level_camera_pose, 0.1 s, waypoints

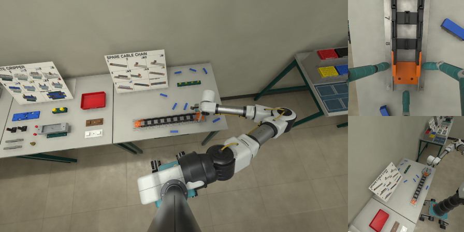R 195 1068 414, 1 100 1, 37 -1 93, 73, tips 0 -45 199, 38 23 199, -33 19 198. Base. Camera 1095, 0 93 36, 100 0 0
R549767354501600501537499593073t500500500i500500500m500500500 B500500500

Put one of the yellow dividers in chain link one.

R549767354500600500537500593074t500502501i499499500m497502501
